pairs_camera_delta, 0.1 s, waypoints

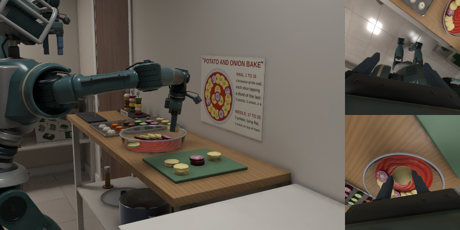R 3 46 1492, -13 93 33, -9 32 -94, 47. L -503 -266 1543, 0 98 19, 71 13 -69, 110. Base. Camera 420, 0 -98 -19

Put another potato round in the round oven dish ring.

R: position x=-1 y=-5 z=+22 rotation rx=+1.6 ry=-4.3 rz=-1.4 grip=-2 | L: position x=+0 y=+0 z=+0 | base forward=+0 left=+0 turn_left=+0.0
